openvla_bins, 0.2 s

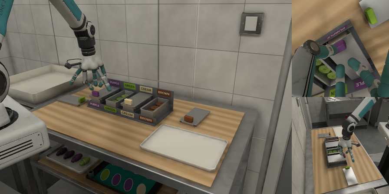R -235 -53 1105, 8 89 44, 48 -42 77, 29, tips 0 -23 146, 112 -37 130, 13 19 146, -13 18 147, -111 -37 130. Base. Camera 492, -2 -92 -39

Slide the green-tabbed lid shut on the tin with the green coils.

122 117 127 121 96 111 48 128 128 128 128 128 128 128 128 128 128 128 128 128 128 128 128 128 128
